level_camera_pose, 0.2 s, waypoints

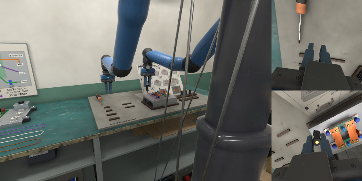R 83 236 939, 0 100 0, 99 0 12, 20. L -203 280 942, 0 100 0, 91 0 42, 18. Base. Camera 386, 0 28 96, 100 1 0
R521559485500600500599500512020 L449570485500600500591500542018 B500500500

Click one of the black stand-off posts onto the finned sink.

R519564484500600500599500516010 L449570486
